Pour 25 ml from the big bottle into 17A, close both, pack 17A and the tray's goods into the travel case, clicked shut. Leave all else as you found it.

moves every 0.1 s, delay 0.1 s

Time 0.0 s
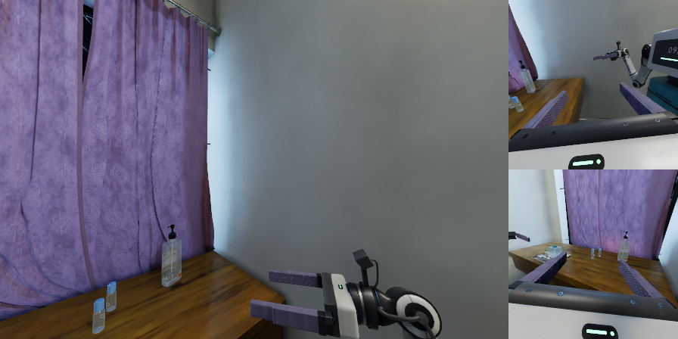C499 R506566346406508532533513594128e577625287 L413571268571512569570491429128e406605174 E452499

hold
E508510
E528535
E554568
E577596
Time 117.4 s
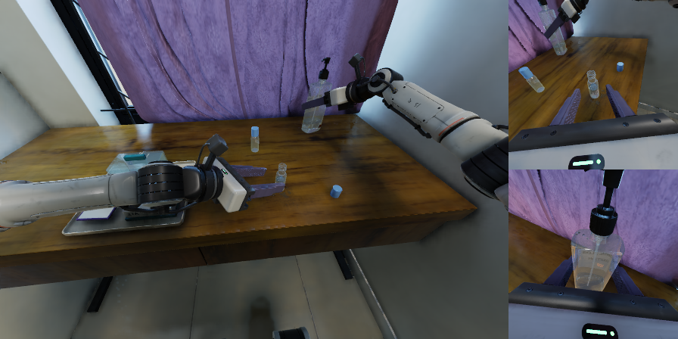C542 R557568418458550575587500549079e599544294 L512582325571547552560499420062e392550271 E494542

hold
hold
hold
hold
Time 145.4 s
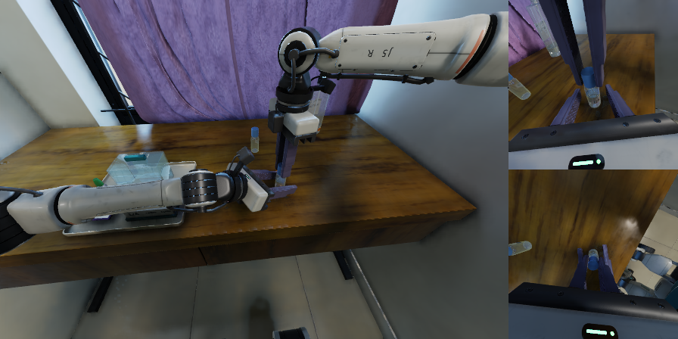C541 R520579335500600500533500406024e586509299 L524592339572547552558500419060e404557284 E494542

hold
hold
hold
hold
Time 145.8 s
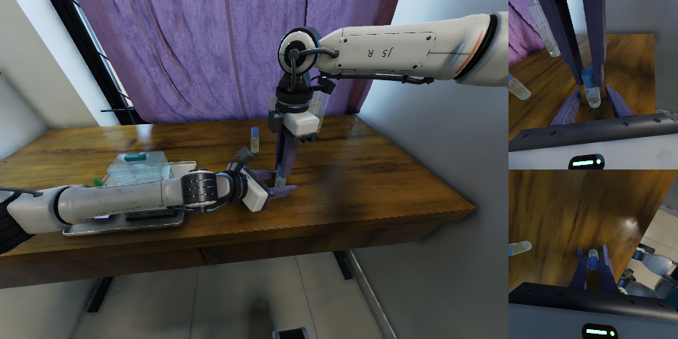C541 R520579335500600500533500406024e586509299 L524592339572547552558500419060e404557284 E494542

hold
hold
hold
hold
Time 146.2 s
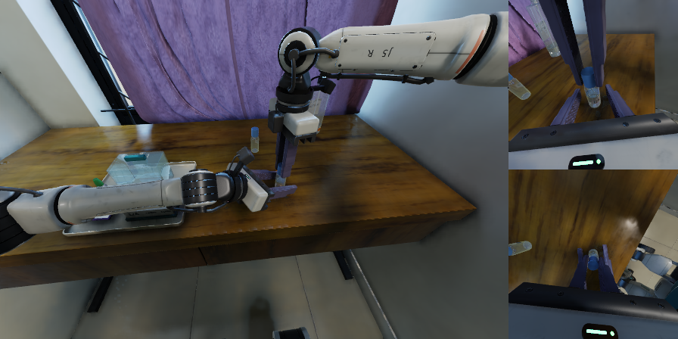C541 R520579335500600500533500406024e586509299 L524592339572547552558500419060e404557284 E494542

hold
hold
hold
hold
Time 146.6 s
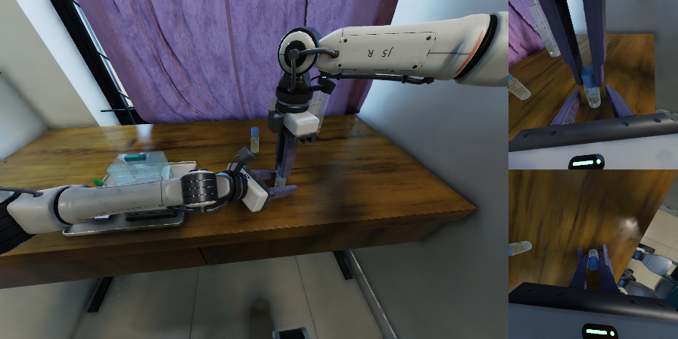C541 R520579335500600500533500406024e586509299 L524592339572547552558500419060e404557284 E494542

hold
hold
hold
hold
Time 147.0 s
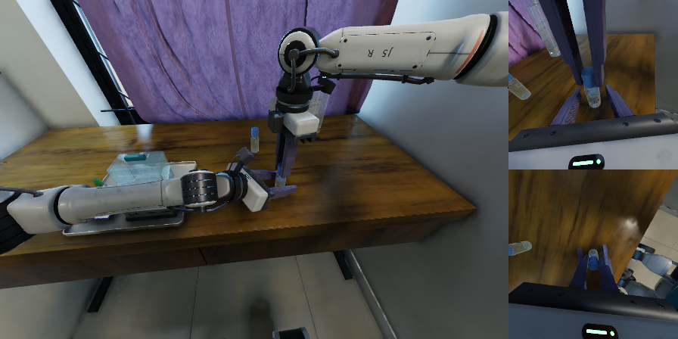C541 R520579335500600500533500406024e586509299 L524592339572547552558500419060e404557284 E494542

hold
hold
hold
hold
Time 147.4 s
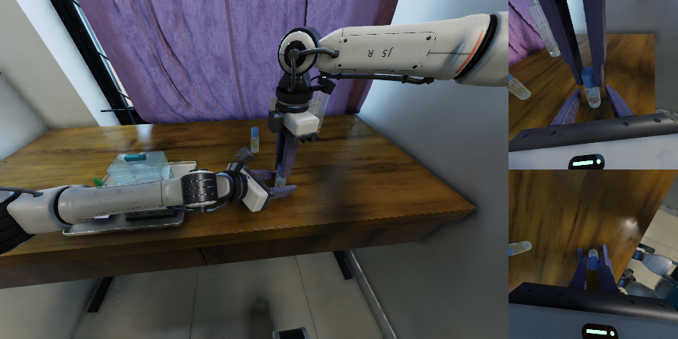C541 R520579335500600500533500406024e586509299 L524592339572547552558500419060e404557284 E494542

hold
hold
hold
hold
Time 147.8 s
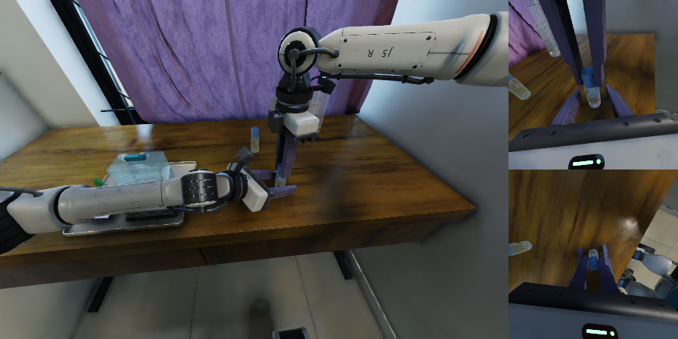C541 R520579335500600500533500406024e586509299 L524592339572547552558500419060e404557284 E494542

L497497498
R500499500 L493494495
R500495500500498500500 L487488491
R500489500500495500500 L481483487
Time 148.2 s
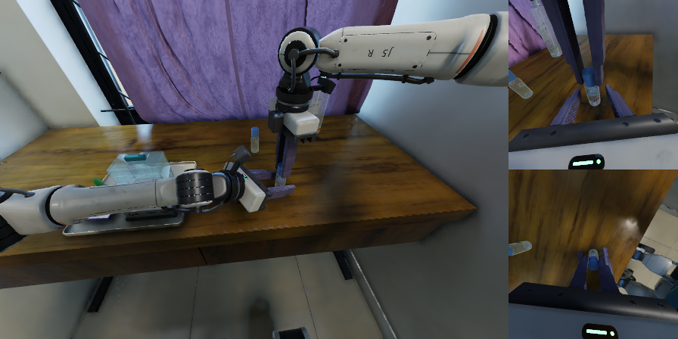C542 R519579330500600500534500406024e585509294 L520589331572546552559500419060e399556276 E494542

R500480500500491500500 L473478486500499500500
R500472500500487500500 L467475488499497501504e473477483
R502469498500482499500 L462474492498495502500e471472480
R506470497500476499500 L457475496498494502506e471473475
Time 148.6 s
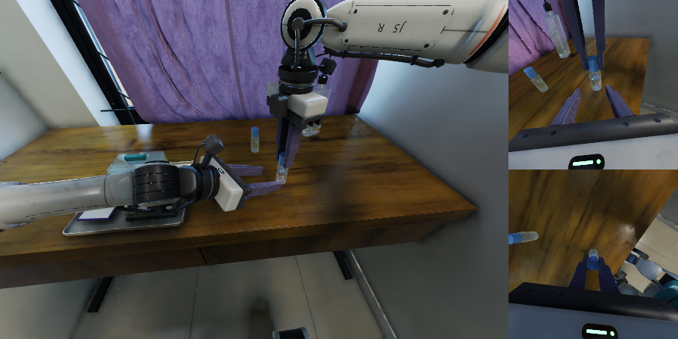C541 R520567335500600500552500415024e585505298 L507578331569548555562500422064e388546274 E494542

R510477495500470500500 L454474499498493502500e471475471
R514484494500466500500e507500498 L452474500498492502500e474478469
R517489492500464500500e516503496 L452474501498491503500e477480467
R518492491500462500500e519505495 L452474501497491503503e480482467
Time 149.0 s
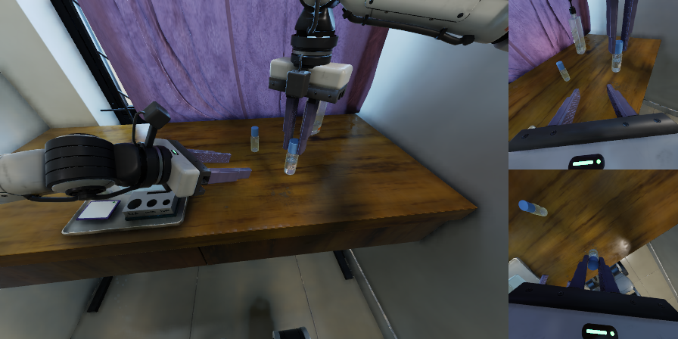C542 R524559327501600500583500445024e587504291 L487568325561551560570500429066e378538258 E494542

R519493491500461500500e518505494 L452474501497492502500e482486466
R518493491500461500500 L452475501497492502500e485490467
R518492491500461499500 L457477502498492502500e489494473
R519492491499461499500 L464480501498493502500e492494478
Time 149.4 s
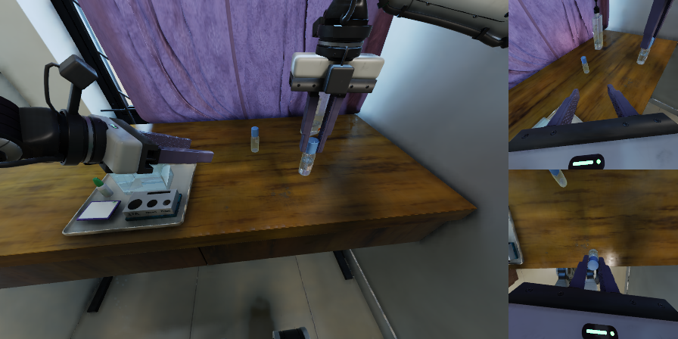C541 R535555328500600501600500509024e598507293 L465555331551556566579500439069e370532246 E494542

R518493491499461500500e514498490 L474486501498495501500
R518493491500462500500e515498489 L485492501499497501500
R516493492500465500500e513497489 L493496500
R514495493499470500500e510495489
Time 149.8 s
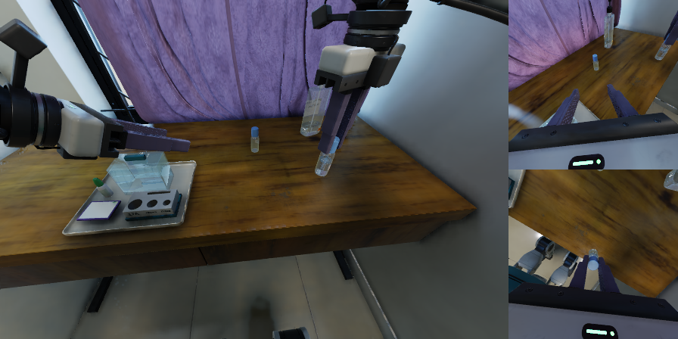C541 R542552325500600501582500557024e603507290 L458551331547557567582500443069e368530242 E494542

R510496496500479500500
R506498497500487499500
hold
R500499500
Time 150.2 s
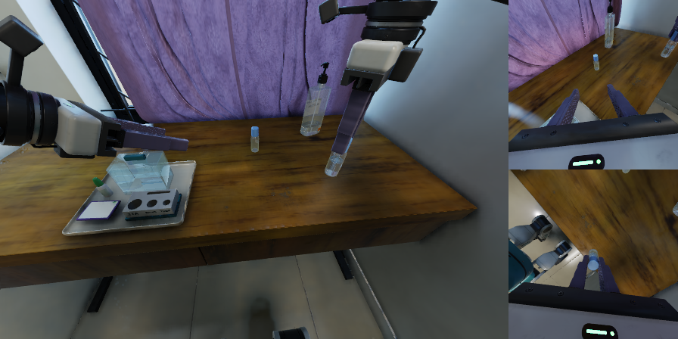C542 R544551317500600500563500578024e606507281 L456551325546558567582500443069e367531235 E494542

R500499500500500500500
R500500500
hold
B501500503
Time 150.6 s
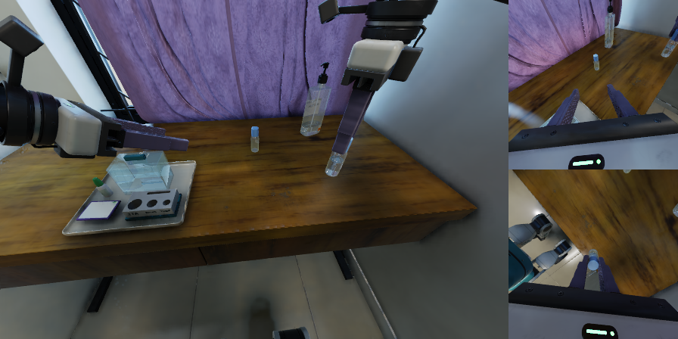C542 R544551317500600500563500578024e606507281 L456551325546558567582500443069e367531235 E494542

B503500515
B506500531
L498501500 B510500546
R499500501500499500500 B512501557
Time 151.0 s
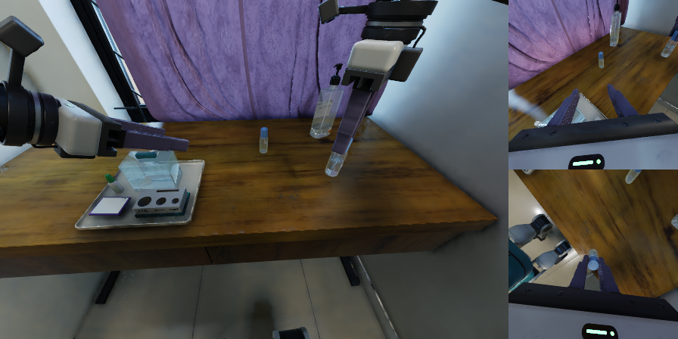C541 R543551325500600500562500579024e607506287 L455551331545558568583500445069e368530241 E494542

R499500501 B513501564
B513501565
B513501561
B511500552
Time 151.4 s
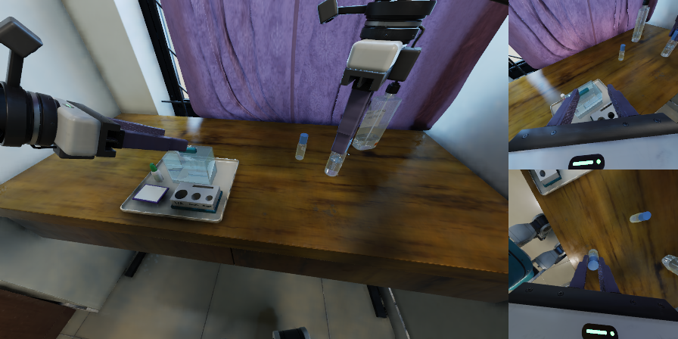C541 R541551323500600500560500580024e605506285 L453551328545557569584500446069e367530238 E494542

B508500540
B505500524
L501499500
R501500499
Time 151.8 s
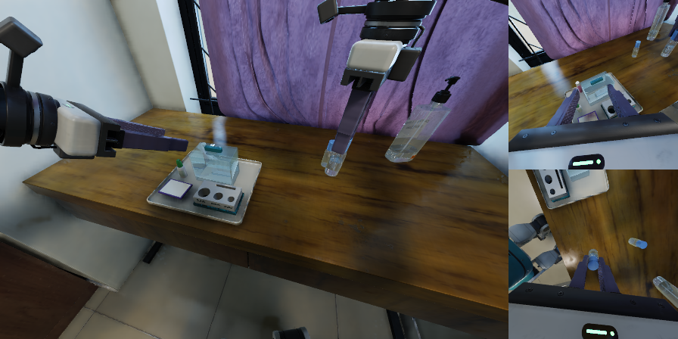C542 R541548320500600500562500578024e603504283 L453549328547557567582500443069e364528238 E494542

hold
hold
hold
hold
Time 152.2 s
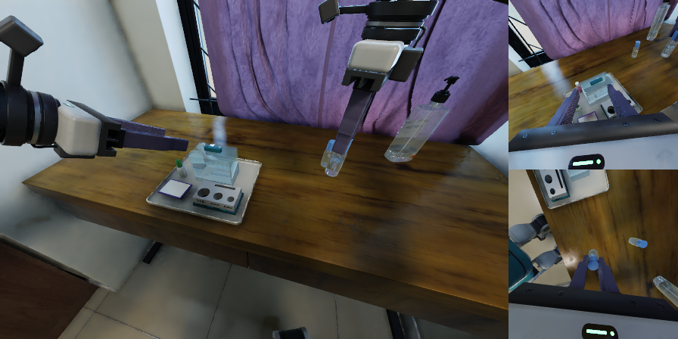C542 R542548319500600500563500578024e603504282 L454548328547558567582500443069e364528238 E494542

hold
hold
hold
hold
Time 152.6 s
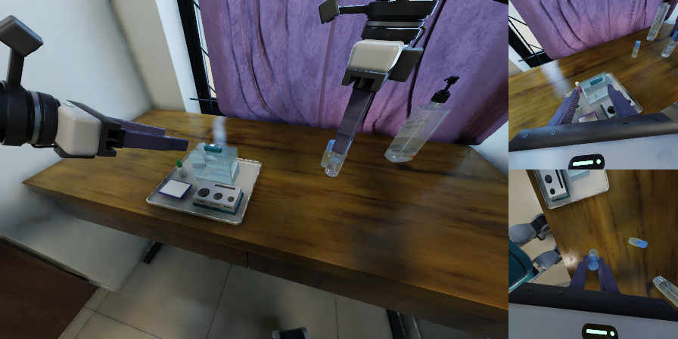C542 R542548319500600500563500578024e603504283 L454548328547558567582500443069e364528238 E494542

hold
hold
hold
hold
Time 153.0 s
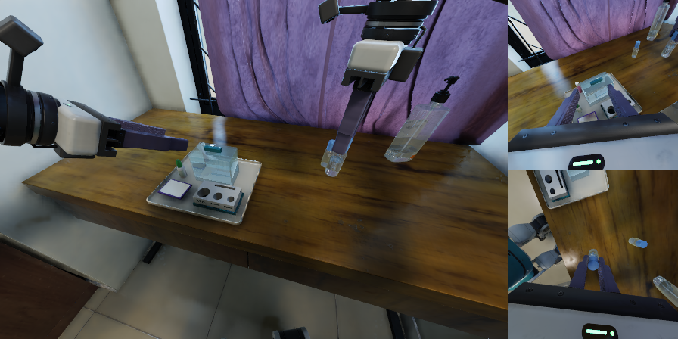C542 R542548319500600500563500578024e603504283 L454548328547558567582500443069e364528238 E494542

hold
hold
hold
hold
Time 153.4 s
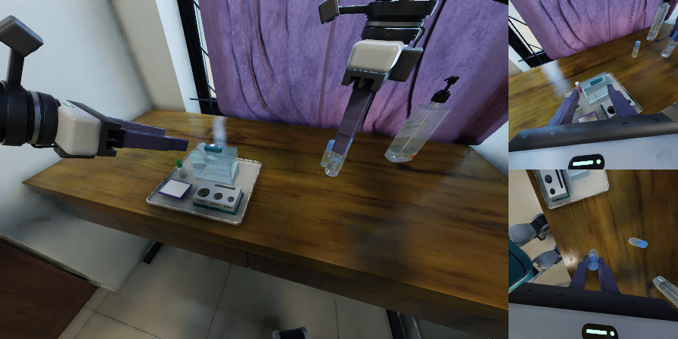C542 R542548319500600500563500578024e603504283 L454548328547558567582500443069e364528238 E494542

hold
hold
hold
hold
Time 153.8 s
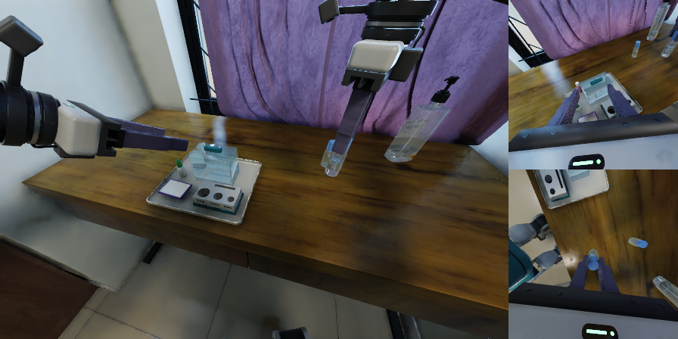C542 R542548319500600500563500578024e603504283 L454548328547558567582500443069e364528238 E494542

hold
hold
hold
hold
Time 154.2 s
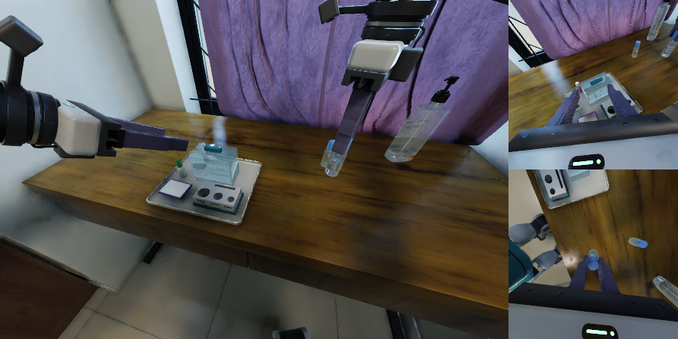C542 R542548319500600500563500578024e603504283 L454548328547558567582500443069e364528238 E494542

hold
hold
hold
hold
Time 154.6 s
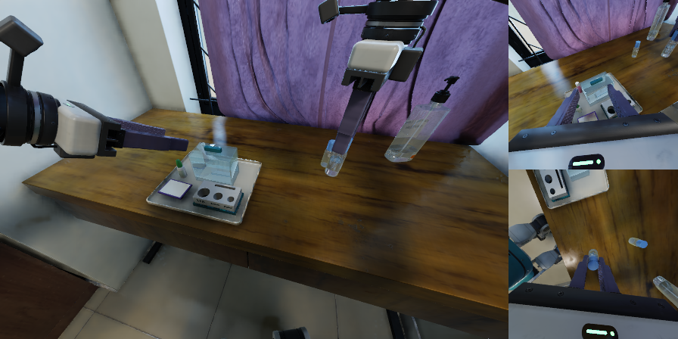C542 R542548319500600500563500578024e603504283 L454548328547558567582500443069e364528238 E494542

hold
hold
hold
hold
